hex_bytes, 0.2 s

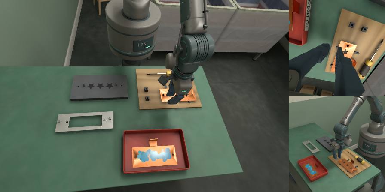R 167 513 324, 0 100 0, -10 0 100, 22. Base. Camera 604, 9 85 52, 99 -11 0

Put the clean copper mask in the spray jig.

6E4A148017FE8057F3C16800800800
